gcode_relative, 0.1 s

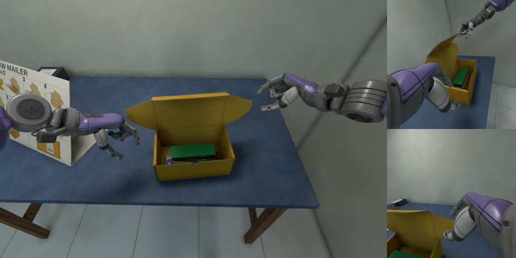R 562 -198 246, 17 69 -70, 97 0 23, 26, tips 15 19 124, 15 76 126, 6 43 74, -10 40 66. L 448 181 171, -17 -36 -92, -71 69 -14, 26, tips 15 -18 124, 15 -76 126, 6 -44 74, -10 -40 66. Base. Head 0 48. Camera 138 0 592, 67 0 -74, 0 -100 0

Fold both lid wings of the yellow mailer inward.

T1 G91 G1 X11.6 Y-2.4 Z-2.0 A2.8 B3.0 C0.3 S25.3
T2 G91 G1 X2.6 Y4.3 Z4.1 A-1.0 B1.8 C3.7 S26.3
